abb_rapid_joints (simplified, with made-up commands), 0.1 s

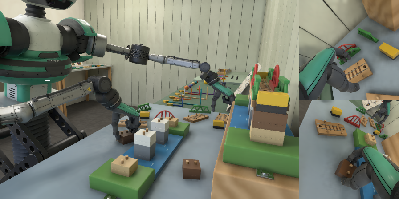R joints 51 34 -64 117 50 -65 5, 404 36 25, 0 0 -100, 43 90 0, 40, tips 15 19 124, 23 74 125, 6 73 125, -10 40 64, -21 39 58. L joints 82 45 -77 41 88 -45 -12, 698 448 49, 0 1 -100, -100 6 0, 73, tips 15 -3 125, 24 -90 126, 7 -91 125, -10 -40 66, -22 -39 59. Torso joints 216. Base. Camera 770 -601 331, -38 89 -23, 92 40 2
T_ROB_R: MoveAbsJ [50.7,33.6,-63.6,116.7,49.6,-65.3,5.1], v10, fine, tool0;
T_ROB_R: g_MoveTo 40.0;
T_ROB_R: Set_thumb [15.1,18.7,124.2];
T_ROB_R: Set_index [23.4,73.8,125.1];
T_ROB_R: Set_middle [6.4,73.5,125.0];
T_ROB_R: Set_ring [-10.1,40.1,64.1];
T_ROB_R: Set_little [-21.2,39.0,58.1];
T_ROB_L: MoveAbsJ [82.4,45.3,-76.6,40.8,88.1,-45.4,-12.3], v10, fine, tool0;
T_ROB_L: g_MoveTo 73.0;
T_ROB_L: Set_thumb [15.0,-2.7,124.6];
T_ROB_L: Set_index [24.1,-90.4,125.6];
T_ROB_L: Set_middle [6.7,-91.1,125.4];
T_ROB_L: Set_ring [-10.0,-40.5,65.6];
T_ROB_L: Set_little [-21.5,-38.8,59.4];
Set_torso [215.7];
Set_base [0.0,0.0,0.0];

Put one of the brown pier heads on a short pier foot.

T_ROB_R: MoveAbsJ [52.2,33.0,-62.8,117.3,51.2,-67.1,5.2], v60, fine, tool0;
T_ROB_R: g_MoveTo 25.0;
T_ROB_R: Set_thumb [15.9,31.2,122.4];
T_ROB_R: Set_index [23.0,67.7,124.2];
T_ROB_R: Set_middle [6.3,67.1,123.2];
T_ROB_R: Set_ring [-10.1,40.1,61.3];
T_ROB_R: Set_little [-20.2,39.5,55.2];
T_ROB_L: g_MoveTo 72.9;
T_ROB_L: Set_thumb [15.1,-2.6,124.6];
T_ROB_L: Set_index [24.1,-90.6,125.5];
T_ROB_L: Set_middle [6.7,-91.3,125.4];
T_ROB_L: Set_ring [-10.1,-40.6,65.4];
T_ROB_L: Set_little [-21.4,-39.4,59.3];
Set_base [0.1,0.1,0.0];
